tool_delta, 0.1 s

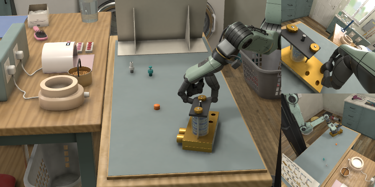R 168 722 1385, 1 100 -1, -99 1 12, 17, tips 22 30 129, 23 80 131, 8 53 76, -14 51 68. Base. Camera 808, -1 44 90, 100 3 0

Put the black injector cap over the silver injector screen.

R500500505500500500485t499504498i501492497m500500500r500500500
